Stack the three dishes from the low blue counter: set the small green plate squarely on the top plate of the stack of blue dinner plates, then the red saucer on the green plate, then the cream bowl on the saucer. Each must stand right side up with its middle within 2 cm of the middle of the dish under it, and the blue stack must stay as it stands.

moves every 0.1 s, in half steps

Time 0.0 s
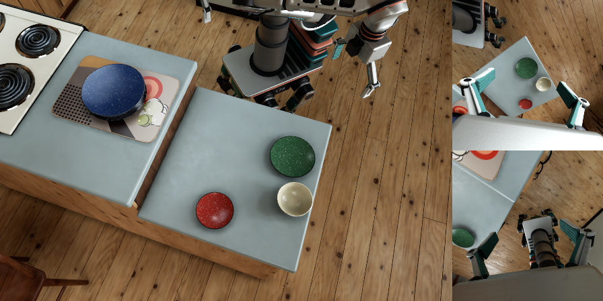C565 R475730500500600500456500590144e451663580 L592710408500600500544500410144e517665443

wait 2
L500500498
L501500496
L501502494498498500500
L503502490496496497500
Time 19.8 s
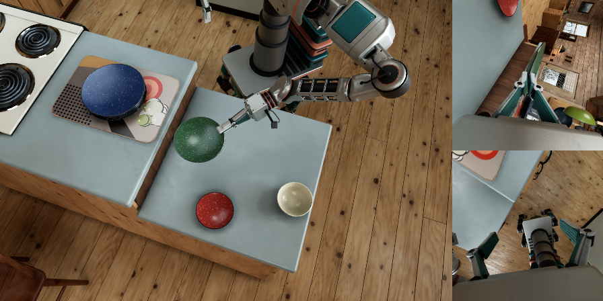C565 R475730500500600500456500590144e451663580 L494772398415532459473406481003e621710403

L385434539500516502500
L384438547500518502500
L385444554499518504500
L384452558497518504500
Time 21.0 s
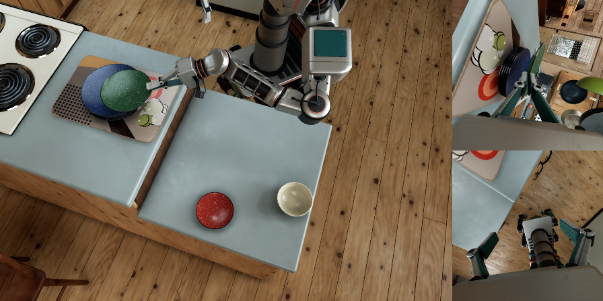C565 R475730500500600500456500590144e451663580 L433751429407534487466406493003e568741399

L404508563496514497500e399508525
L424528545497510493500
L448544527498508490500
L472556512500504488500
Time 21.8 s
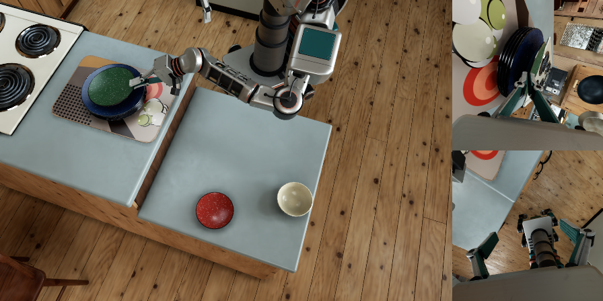C565 R475730500500600500456500590144e451663580 L416763439410544495456410498003e550743405

L500508498500498500518
hold
L502502500500500500500
hold
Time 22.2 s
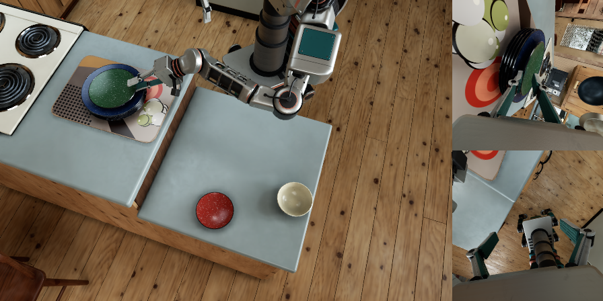C565 R475730500500600500456500590144e451663580 L416764438410544494456410497024e550743405

hold
hold
L510496499
L520494501
L532490501
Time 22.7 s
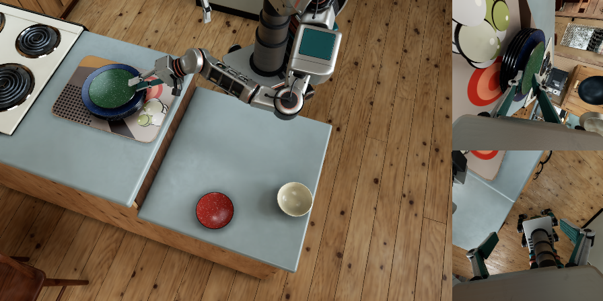C565 R475730500500600500456500590144e451663580 L418764438411544495456410498024e552743404

L542488502
L550480503
L556472502
L568460492500494500500
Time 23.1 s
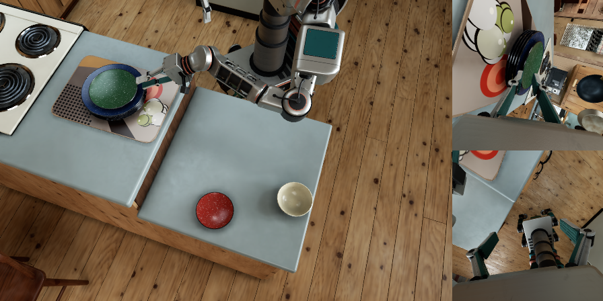C565 R475730500500600500456500590144e451663580 L425761439410544494456410498024e558741402

L580460476500488498500
L592478455503478496500
L597506432503470496500
L595532417503464496500
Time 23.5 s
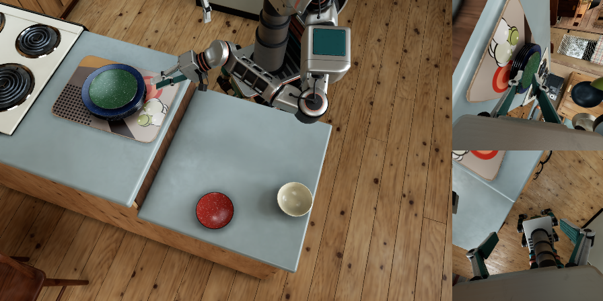C565 R475730500500600500456500590144e451663580 L441756432412545485455411492024e570737398

L592546411501460496500
L587552408501458496500
L585558407501458496500
L583562407503458496500
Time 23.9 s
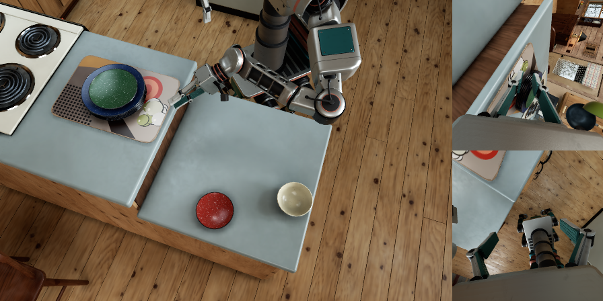C565 R475730500500600500456500590144e451663580 L457764417419547465457412481024e583737397

L582564409503458496500
L582566411501460496500e544494503
L582566411501460496500e538494504
L580568411501460496500e534496503
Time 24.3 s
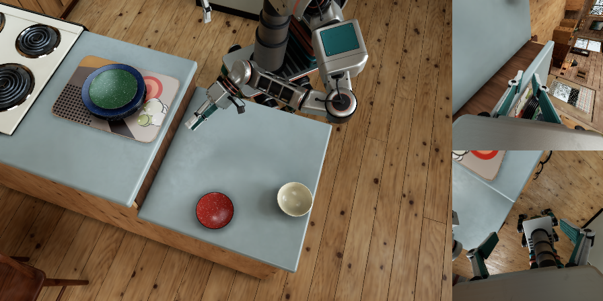C565 R475730500500600500456500590144e451663580 L472776401431549447462413470024e592736398

L580568411500460498500e530500504
L578570412500460498500
L578570412500460498500
L576570412500460498500
